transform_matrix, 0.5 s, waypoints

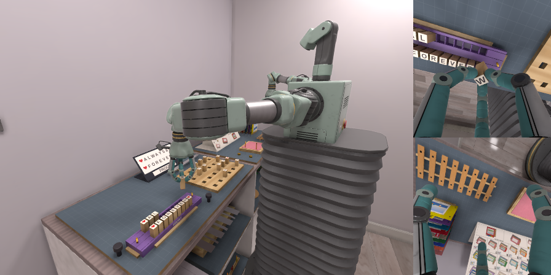R 471 -642 279, 0 0 -100, 0 100 0, 142, tips 0 -82 147, 71 41 147, -71 41 147. L 367 435 144, 0 2 -100, 81 -58 -2, 16, tips 0 14 146, 15 -9 146, -15 -8 146. Base. Camera -131 872 492, 62 -73 -28, -77 -64 -2
right matrix: -1.000 0.002 0.001 0.471 0.002 1.000 0.000 -0.642 -0.001 0.000 -1.000 0.279; gripper: 0.142; thumb: 0.000 -0.082 0.147; index: 0.071 0.041 0.147; middle: -0.071 0.041 0.147
left matrix: 0.581 0.814 -0.001 0.367 0.814 -0.581 0.024 0.435 0.019 -0.015 -1.000 0.144; gripper: 0.016; thumb: 0.000 0.014 0.146; index: 0.015 -0.009 0.146; middle: -0.015 -0.008 0.146
base: 0.000 0.000 0.000

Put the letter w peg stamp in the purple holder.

left matrix: 0.986 0.169 -0.002 0.364 0.169 -0.985 0.038 0.546 0.004 -0.037 -0.999 0.111; gripper: 0.001; thumb: 0.000 0.010 0.144; index: 0.007 -0.006 0.143; middle: -0.006 -0.005 0.142
